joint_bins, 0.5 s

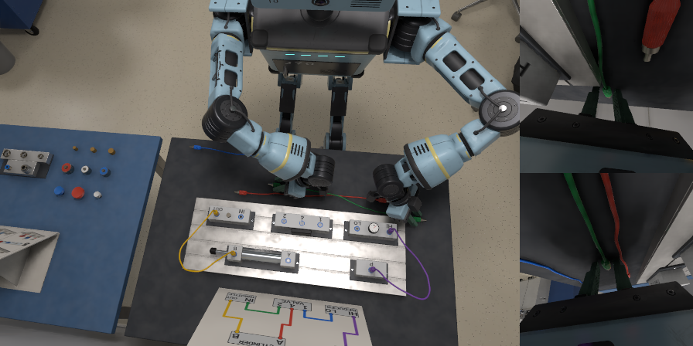R joints 123 -2 -122 87 -84 97 -3, 447 -87 16, -3 -62 -78, 100 -4 -1, 25. L joints 125 41 -125 108 -121 88 -38, 515 340 16, 24 57 -79, -93 38 -1, 25. Torso joints 391. Base. Camera 856 5 1154, -36 -13 -92, -13 99 -9

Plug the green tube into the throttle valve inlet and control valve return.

128 129 128 129 128 127 129 0 128 128 128 128 128 128 128 0 128 128 128 128
